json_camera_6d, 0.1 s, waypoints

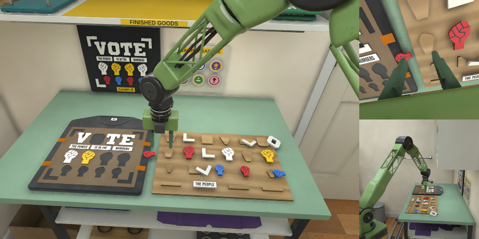R -63 91 848, -3 79 61, 100 5 -2, 53. Base. Camera 648, 2 -80 -61
{"arm": {"position": [-0.063, 0.091, 0.848], "rotation": [0.041, -0.606, 0.795, 0.999, 0.047, -0.017], "gripper": 0.053}, "base": [0.000, 0.000, 0.000]}

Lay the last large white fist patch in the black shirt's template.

{"arm": {"position": [-0.007, 0.089, 0.850], "rotation": [-0.010, -0.607, 0.795, 1.000, 0.010, 0.020], "gripper": 0.053}, "base": [0.000, 0.000, -0.001]}
